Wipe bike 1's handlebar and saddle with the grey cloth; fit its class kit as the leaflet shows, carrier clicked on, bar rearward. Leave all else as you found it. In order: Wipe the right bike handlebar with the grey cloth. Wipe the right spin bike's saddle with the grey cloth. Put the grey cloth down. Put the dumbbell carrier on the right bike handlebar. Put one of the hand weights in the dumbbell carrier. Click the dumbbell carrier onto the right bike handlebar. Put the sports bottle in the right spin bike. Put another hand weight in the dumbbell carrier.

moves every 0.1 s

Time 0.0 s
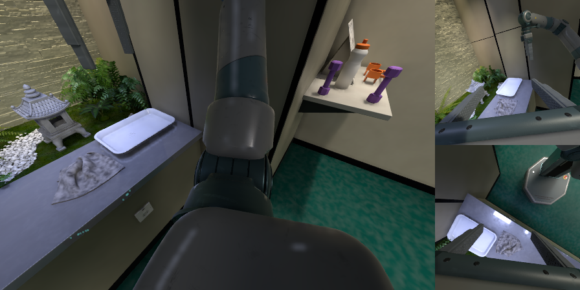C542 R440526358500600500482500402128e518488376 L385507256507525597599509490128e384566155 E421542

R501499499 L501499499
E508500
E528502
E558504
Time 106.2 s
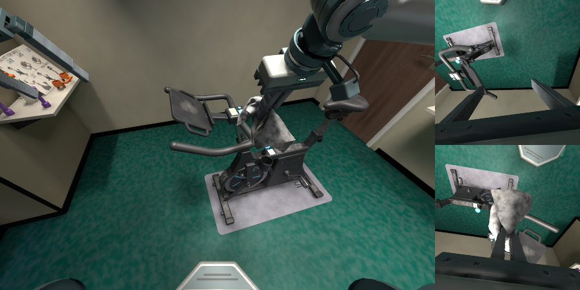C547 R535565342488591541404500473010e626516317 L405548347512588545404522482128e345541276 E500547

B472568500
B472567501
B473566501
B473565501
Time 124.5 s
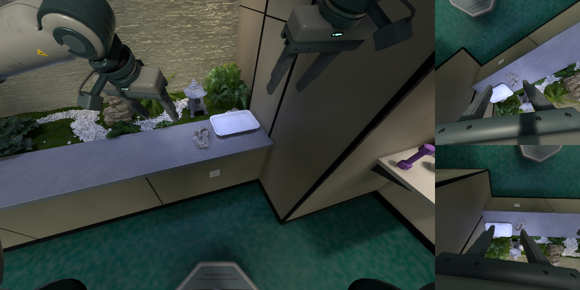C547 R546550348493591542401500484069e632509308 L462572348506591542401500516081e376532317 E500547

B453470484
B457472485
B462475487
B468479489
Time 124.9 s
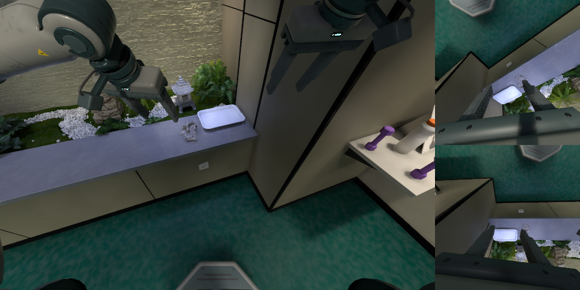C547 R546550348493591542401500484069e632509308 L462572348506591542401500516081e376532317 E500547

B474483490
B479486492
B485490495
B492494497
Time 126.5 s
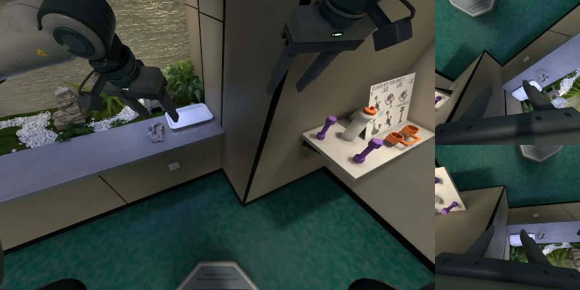C547 R547550348494591542401500484069e633509307 L462572348507591542401500516081e377532316 E500547

B513436484
B514434484
B514432484
B514430483
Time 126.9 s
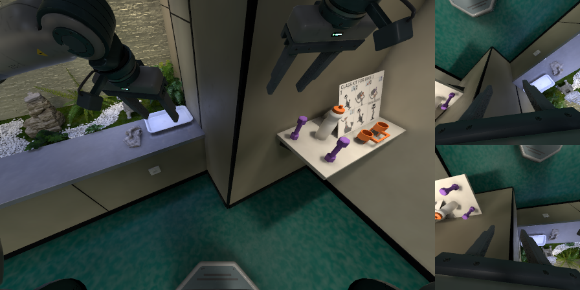C547 R547550348493591542401500484069e632509307 L462572348507591542401500516081e376532317 E500547

B514429483
B514430483
B514430483
B513431483
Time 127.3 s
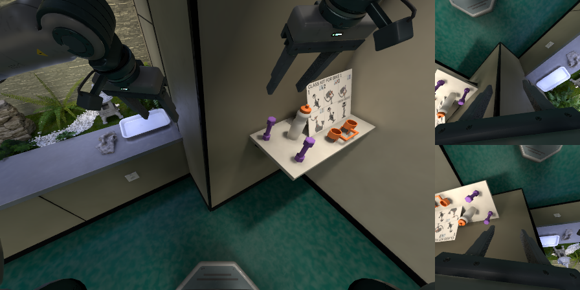C547 R547550348493591542401500484069e632509307 L462572348507591542401500516081e376532317 E500547

B513433483
B513436484
B513439485
B512442486
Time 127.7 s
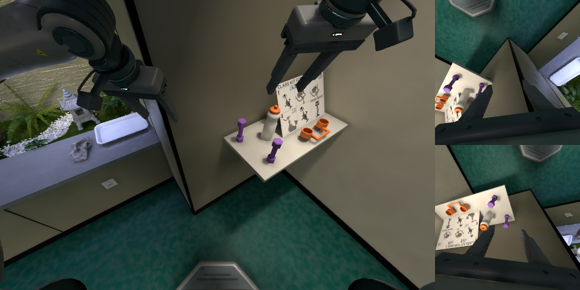C547 R546550348493591542401500484069e635509307 L462572348506591542401500516081e379532318 E500547

B511446487
B509451488
B508456489
B508462490
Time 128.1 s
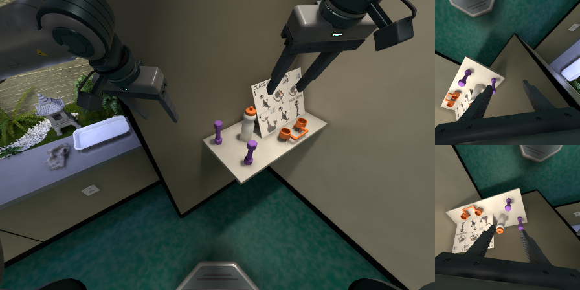C547 R546550347493591542401500484069e631509307 L462572347506591542401500516081e375532316 E500547

B507468492
B506474494
B504480495
B503487497
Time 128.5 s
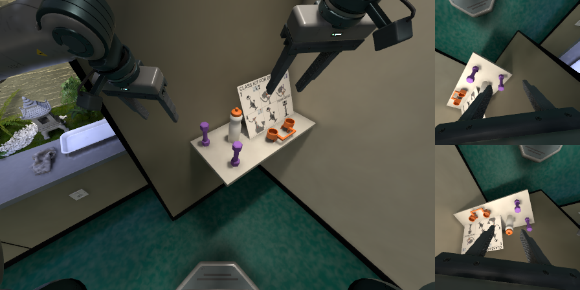C547 R546550348493591542401500484069e631509307 L462572348506591542401500516081e375532316 E500547

B501493498
hold
hold
hold
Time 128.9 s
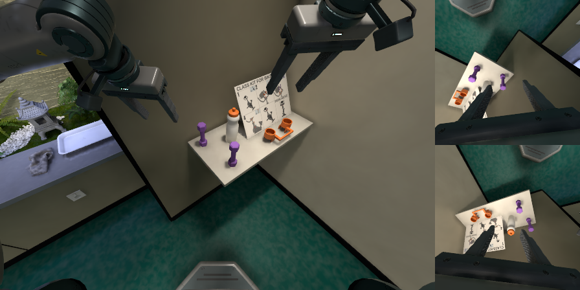C547 R546550348493591542401500484069e632509308 L462572348507591542401500516081e376532317 E500547

hold
hold
hold
hold
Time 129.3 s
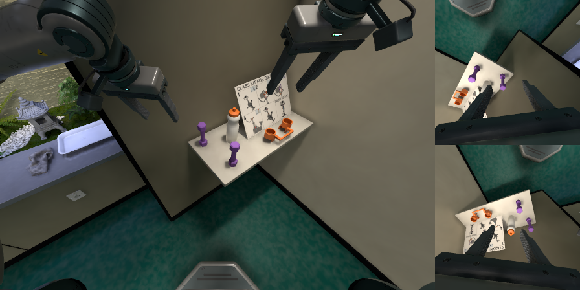C547 R547550348493591542401500484069e632509307 L462572348507591542401500516081e376532317 E500547

hold
R500502501500501500503 L502501499
R505517513500507500500 L516512504500503500500
R511535526500513500500 L532525509500505500497
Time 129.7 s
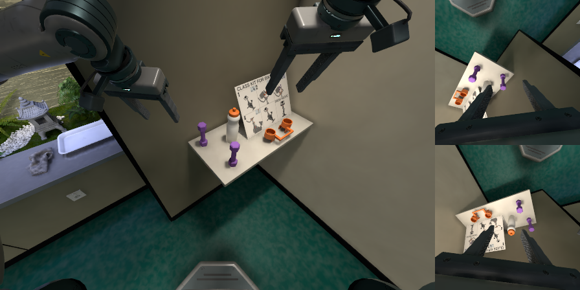C547 R547551349494591542401500486072e632510308 L464573348507591542401500516081e377532318 E500547

R515549536500518500500 L544534514501507500500
R518555541500520500500 L550537515501508499500
R517555541501520500500 L551538515501508499500
R517554539501520500503e493528517 L550538513501508499496
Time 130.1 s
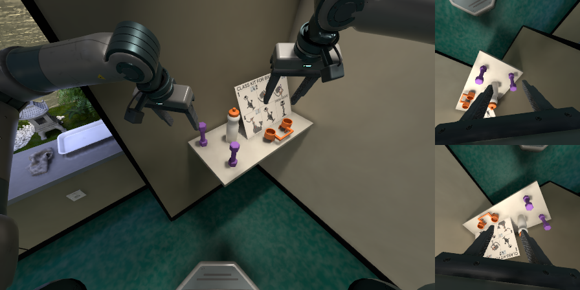C547 R552568362503591541400500508072e631519313 L479585353510591541403500524078e389539327 E500547

R516554539501521500500e491528518 L549538512501508499500
R516554539501521500500e489527518 L549538513502508499500
R516555540501521500500 L550538514502508499500
R516555541501520499503 L550538514502508499496
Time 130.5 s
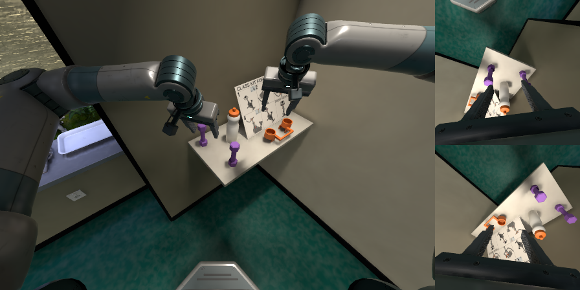C547 R557584374512591540404500529075e628528319 L493597357514590541405500532074e402548335 E500547

R516555541501520499500 L550538514501508499500
R516554540501520500500 L549538514501508499500
R516554540501521500500 L549538514501508499500
R516554540502521500503e477530519 L547536513501508499500
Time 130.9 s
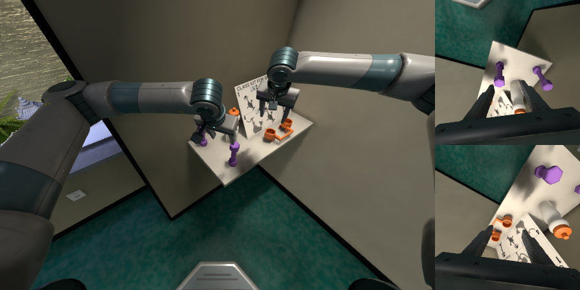C547 R563605389522591535415501553078e622539325 L512611363518590540409500541070e415557339 E500547

R516555540502521500500 L533525509
R515554540502520500500 L517513505
R515554539501520500500
R513551537501519499500
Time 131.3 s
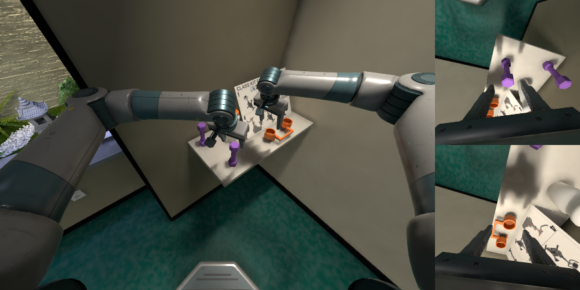C547 R568624403530591529430500572081e614549331 L520618365520590539411500546070e422561341 E500547

R509536526501514499500
R505519513
L499498499501500500500
L500498498
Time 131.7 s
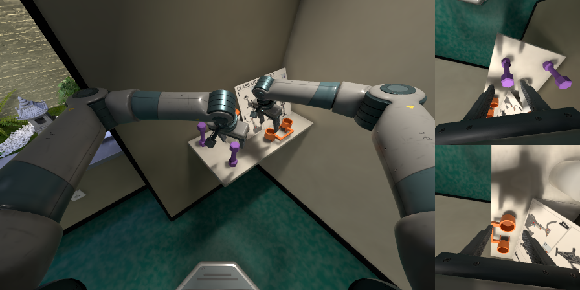C547 R571634409534591525440501580081e608555334 L521618365521590539411500546070e422561340 E500547

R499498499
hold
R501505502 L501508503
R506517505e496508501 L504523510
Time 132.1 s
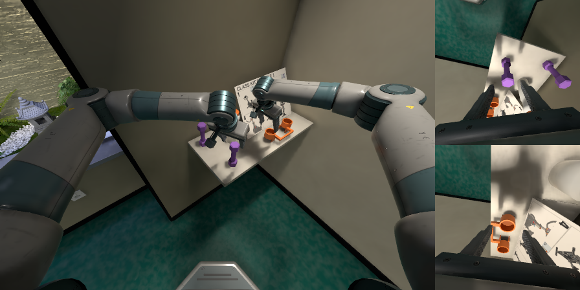C547 R571634410534591525440500580081e608556334 L521619366521589540411500546070e422562341 E500547

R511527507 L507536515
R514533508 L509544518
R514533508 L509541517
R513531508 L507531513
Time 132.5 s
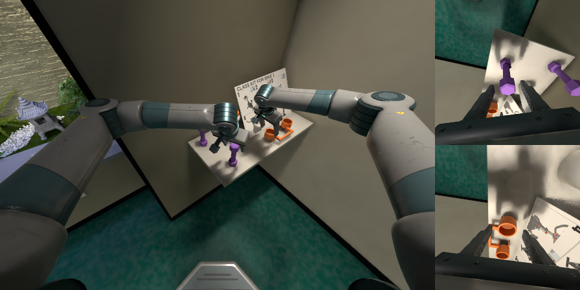C547 R575645413534591525440501580081e607561334 L523632371520590540411500546070e425570340 E500547

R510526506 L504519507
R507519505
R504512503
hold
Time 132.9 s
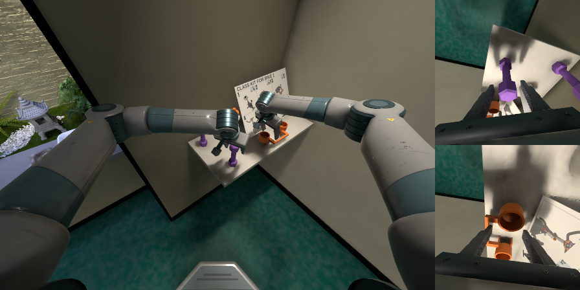C547 R578652415534591525440500580081e606566334 L525637373520589540411500546070e426573340 E500547

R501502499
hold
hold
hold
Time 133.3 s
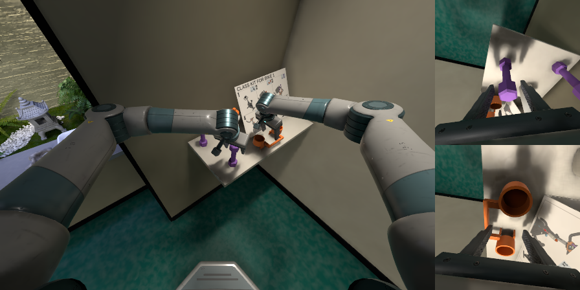C547 R579653415534591525440500580081e606566334 L525637373521589540411500546070e426573340 E500547

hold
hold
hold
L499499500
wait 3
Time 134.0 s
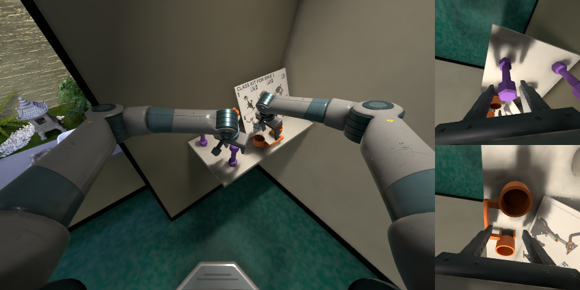C547 R579653415534591525440500580081e606566334 L525637374521589540411500546070e426573340 E500547

R494484495
R488469490e502482501
R482458486e500476503
R477458482 L499498498
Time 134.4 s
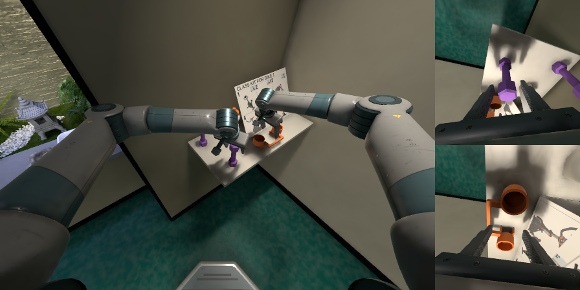C547 R576645413534590526440500580081e608561334 L525637374520589540411500546070e426572340 E500547

R467466475
R456474467
R448480462e484491507
R447484462e479492509
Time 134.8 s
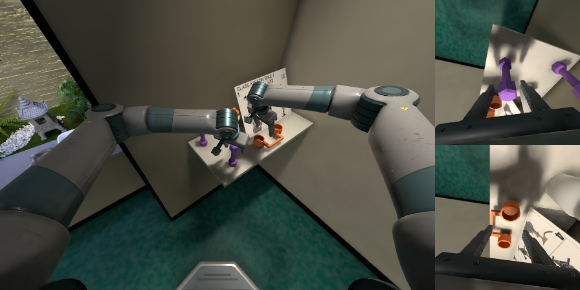C547 R563636404534590526439500580081e606556335 L525637374520589540411500546070e426573340 E500547

R462490471
R479494483
hold
hold
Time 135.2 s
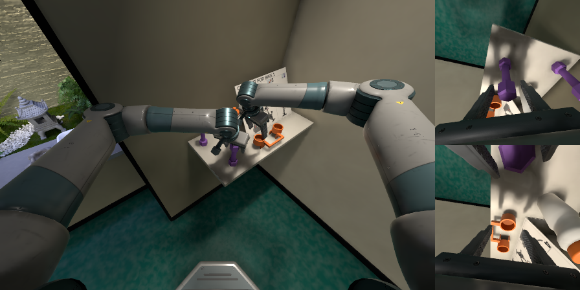C547 R554633397534591525440500580081e603554336 L525636374521589540411500546070e426572340 E500547

hold
hold
R503511502
R508523506
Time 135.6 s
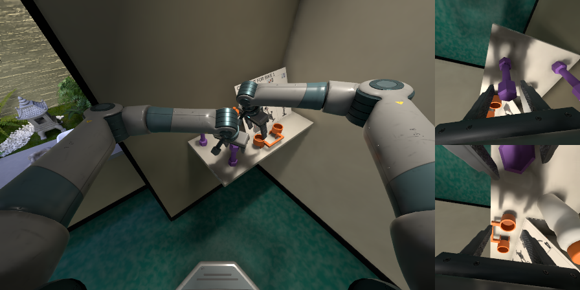C547 R554633397534591525440500580081e602554337 L525636374521589540411500546070e426572340 E500547

R512534509
R514536510
R513535509
R512530508502500499500e496517500
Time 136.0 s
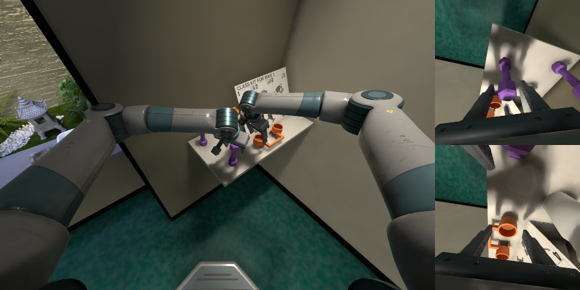C547 R558645400534591524440501580081e602561336 L525636374521589540411500546070e426572340 E500547

R509524506
R506517504501500500500
R503510502
hold
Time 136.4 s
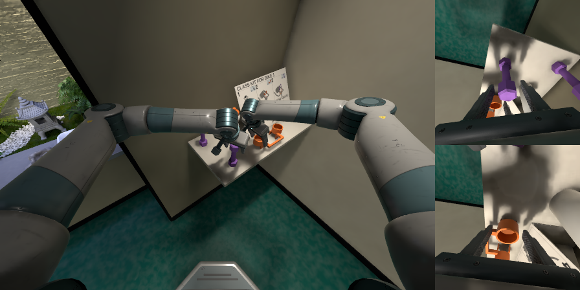C547 R560653402534591525440500580081e602565336 L525636374521589540411500546070e426572340 E500547

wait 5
R499498499
hold
hold
R499498499500500500460 L499499499500500500460
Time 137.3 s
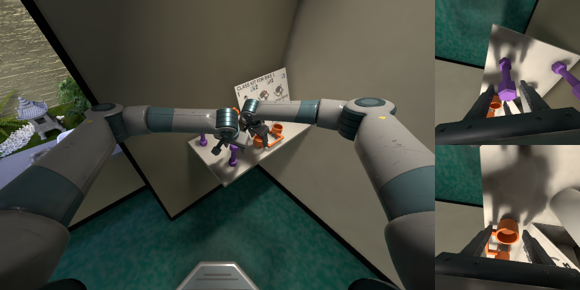C547 R560653402534591525440500580081e602565336 L525636374521589540411500546070e426572340 E500547

R499499499500500500460 L499499499500500500460
R499499499500500500460 L499499499500500500460
R499499499500500500490 L499499499500500500490
R500494499500500500490 L499499499500500500490
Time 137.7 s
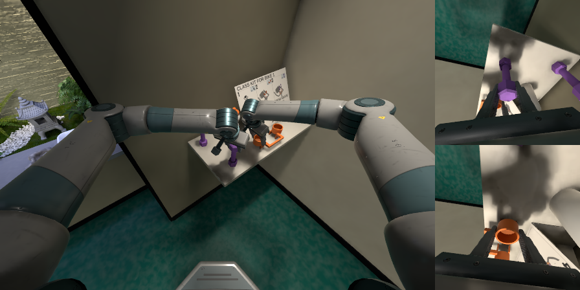C547 R560653402534591525440500580057e602565336 L525636374521589540411500546039e426572340 E500547

R500485499500500500490 L499499499500500500490
R499469498
R499451496e504473501
R497440490500497500500
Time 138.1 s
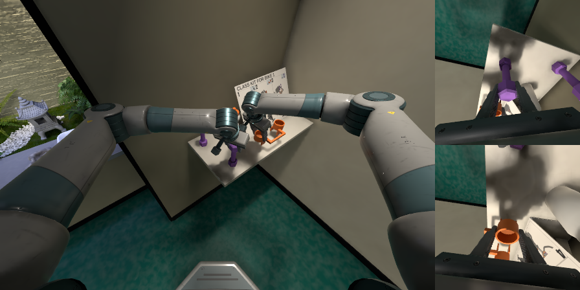C547 R560645402534591525440500580057e604561335 L524636374521589540411500546039e426572340 E500547

R495438481500490500500
R493441472500484499500
R491443465500479499500e526467487
R490444460500478499500e526465485 L500494499
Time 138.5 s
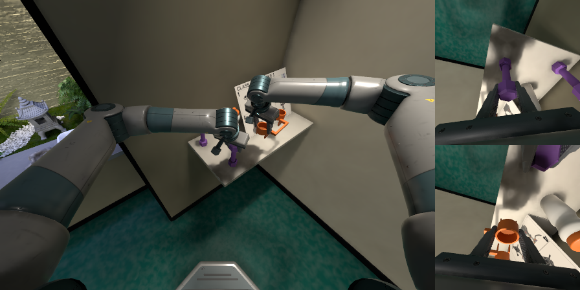C547 R558625395529591531428500570057e611549332 L524636374521589540411500546039e426572340 E500547

R489444458499477500500 L500486499
R488445457499477500500 L499471498
R488444457499476499500 L498453498
R488444456499476499500 L492442495
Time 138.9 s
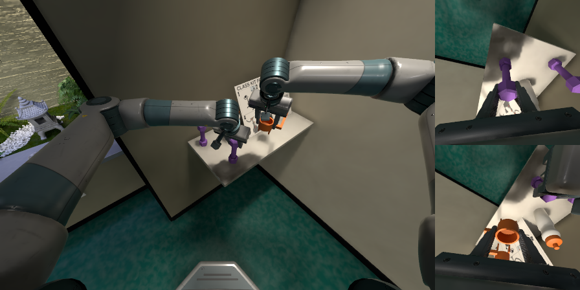C547 R554604379519591538411500545057e620538326 L524627374520590540411500546039e426568340 E500547

R488444456500476499500e517469482 L483441492500498500500
R488445456500477500500e518469480 L473444488500496500500
R487445457500477500500 L465447484501495500500
R487445457499476500500 L459449483501494500500
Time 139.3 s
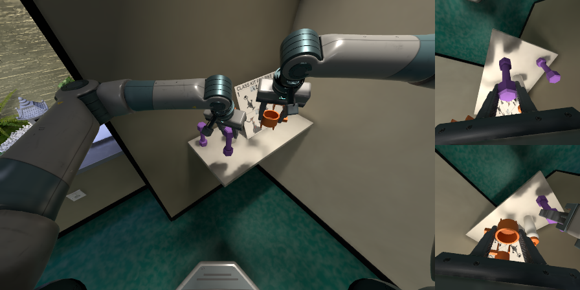C547 R551586365508590542402500519057e627528319 L516609370519590541409500542039e420556340 E500547

R487444456499476499500 L457450481500494500500
R487444456500476499500 L456451481500493500500
R487444456500476500500 L456450481500493500500
R489454463500481500500 L456451481500494500500
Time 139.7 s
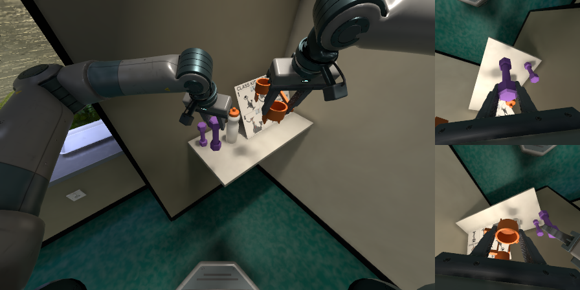C547 R547568351496591542400500492057e632519312 L501593364516590542406500535039e409546337 E500547

R493471476500488500500 L456450481500494500500
L456451481500494500500
L456451481500493500500
L456451481500493500500
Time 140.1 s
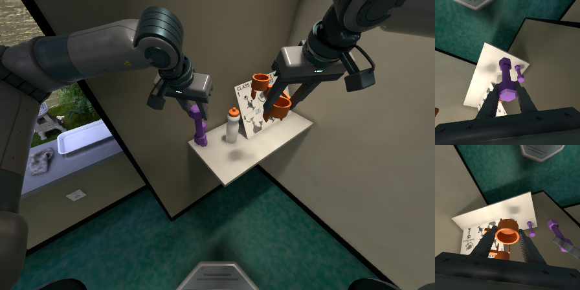C547 R546563348494591542401500485057e633516310 L489579359513590542404500530039e397536331 E500547

L456450481501493500500
R499498498 L456450480501493500500
L456450480500493500500
L457450480500494500500e469467468
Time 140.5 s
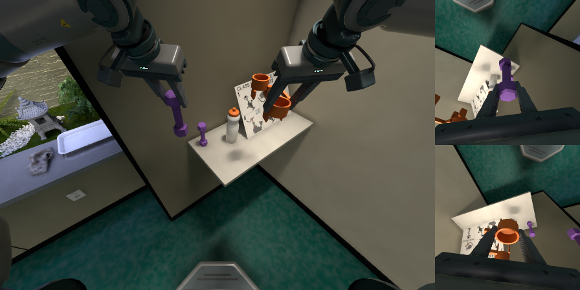C547 R546563347494591542401500485057e633516310 L473561352510590544402500521039e387527323 E500547

L457450481500494500500e467463462
L464459484500494500500e472470467
L477473489
hold
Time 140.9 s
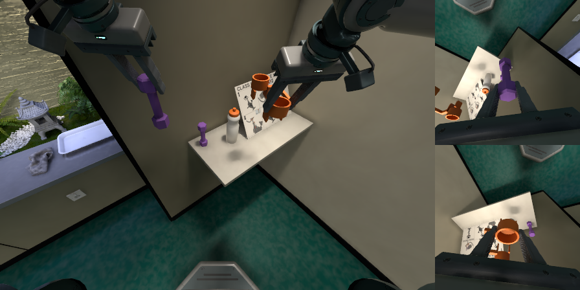C547 R546563348494591542401500485057e633516310 L463550348508590544401500516039e378517313 E500547

hold
hold
hold
hold
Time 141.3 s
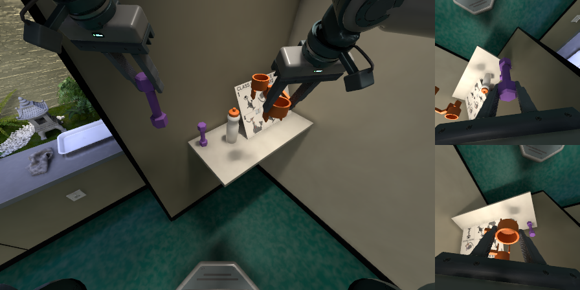C547 R546564348494591542401500485057e633516310 L462550348507590544401500515039e377516312 E500547

hold
R500498497 L500498497
L501498497
hold
hold
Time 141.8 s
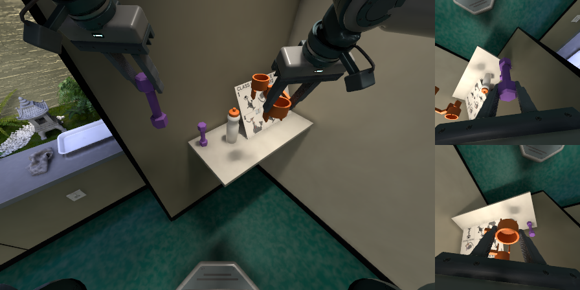C547 R546563347494591542401500485057e633516310 L462550348507590544401500515039e378516312 E500547

hold
hold
B498501498
B494504496
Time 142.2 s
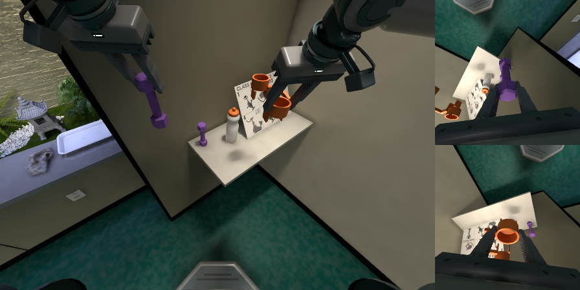C547 R546564347494591541401500485057e633516310 L462550347507590544401500516039e377516312 E500547

B489507494
R499497496 L498497496501500500500 B485509491
B481511488
B477514485
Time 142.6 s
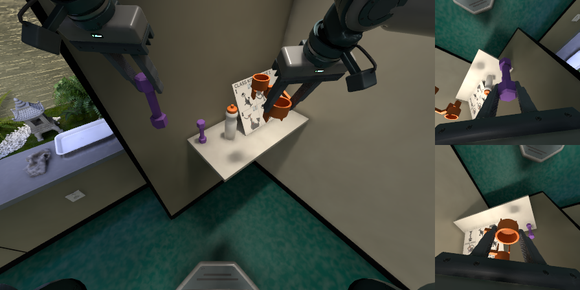C547 R546563347494591542401500485057e633516312 L462549347507589544401500515039e378516312 E500547

B473517482
B469519480
B465521478
B461524475
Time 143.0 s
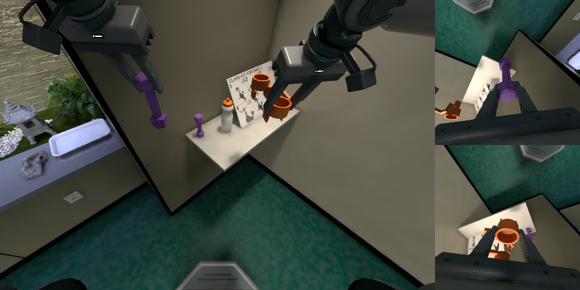C547 R546563347493591541401500485057e633516313 L462550347507590544401500515039e378516312 E500547

B458526473
B456528471
B453530469
B450532468
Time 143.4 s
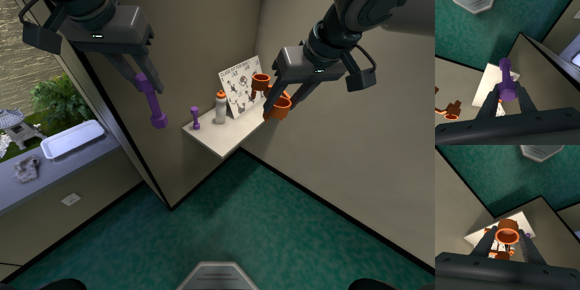C547 R546563347493591542401500485057e633516314 L462550347507589544401500515039e378516313 E500547

L499498498 B447533466
B445534464
B443536463
B442537463
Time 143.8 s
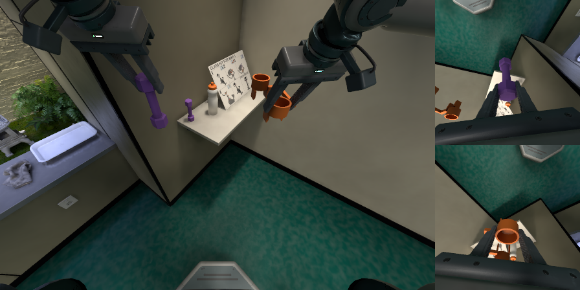C547 R546563347493591542401500485057e633516315 L462549347507589544401500515039e378516313 E500547

B441538461
B440539460
B438540460
B438540460
